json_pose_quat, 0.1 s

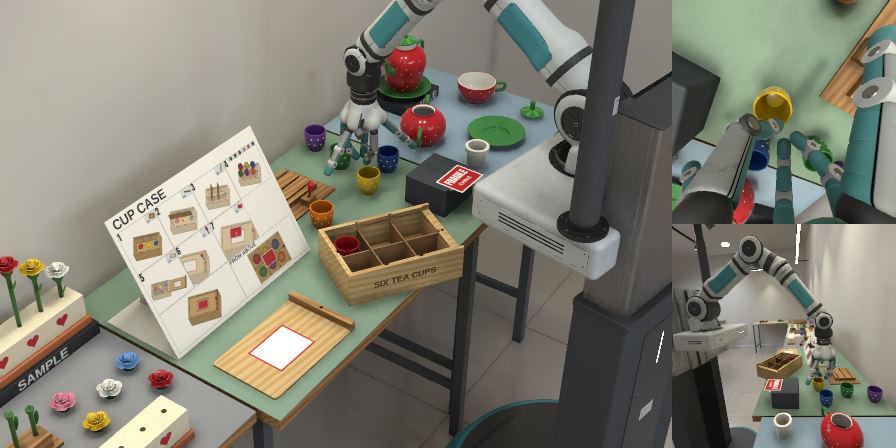R 624 32 84, 0 0 -100, 97 -26 0, 14, tips 0 -15 147, 113 -36 129, 9 12 146, -9 12 146, -113 -37 129. Base. Camera -849 1550 1435, 58 -56 -59, -70 -71 -1
{"arm": {"position": [0.624, 0.032, 0.084], "rotation": [0.001, -0.793, -0.610, -0.001], "gripper": 0.014, "thumb": [0.000, -0.015, 0.147], "index": [0.113, -0.036, 0.129], "middle": [0.009, 0.012, 0.146], "ring": [-0.009, 0.012, 0.146], "little": [-0.113, -0.037, 0.129]}, "base": [0.000, 0.000, 0.000]}

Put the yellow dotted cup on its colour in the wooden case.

{"arm": {"position": [0.624, 0.032, 0.080], "thumb": [0.000, -0.015, 0.146], "middle": [0.009, 0.013, 0.146], "little": [-0.113, -0.036, 0.129]}}
